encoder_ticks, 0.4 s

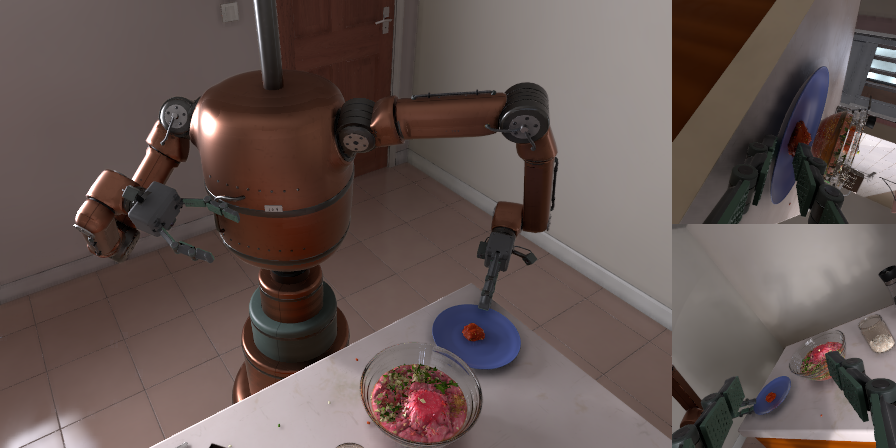R joints 35 26 -11 118 -90 64 -6, 447 53 317, 13 98 -15, 92 -17 -36, 89. L joints 161 109 98 97 -101 -82 97, 188 596 27, 91 -11 -39, 39 -5 92, 24. Torso joints 430. Camera 1181 533 947, -77 -25 -59, -29 96 -2
2448,2345,1920,3396,1021,2781,1977,89,3878,3285,3162,3147,895,1118,3153,24,430

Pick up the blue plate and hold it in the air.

2553,2271,1769,3383,878,2773,2032,66,3882,3284,3167,3151,897,1127,3153,0,430
